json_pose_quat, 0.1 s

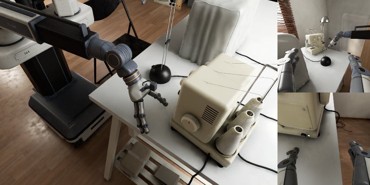R 825 -73 52, 65 -3 -76, 6 -99 9, 126, tips 0 -75 146, 12 74 147, -12 74 147. L 532 364 238, 65 -76 -7, -76 -64 -10, 126, tips 0 75 145, 12 -74 147, -12 -74 147. Camera 1006 -401 605, -40 52 -76, 79 61 0
{"right": {"position": [0.825, -0.073, 0.052], "rotation": [0.031, 0.938, 0.043, 0.343], "gripper": 0.126, "thumb": [0.000, -0.075, 0.146], "index": [0.012, 0.074, 0.147], "middle": [-0.012, 0.074, 0.147]}, "left": {"position": [0.532, 0.364, 0.238], "rotation": [0.252, 0.648, -0.339, 0.634], "gripper": 0.126, "thumb": [0.000, 0.075, 0.145], "index": [0.012, -0.074, 0.147], "middle": [-0.012, -0.074, 0.147]}}

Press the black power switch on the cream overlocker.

{"right": {"position": [0.790, -0.070, 0.074], "rotation": [0.031, 0.938, 0.042, 0.342]}, "left": {"rotation": [0.251, 0.648, -0.339, 0.634]}}
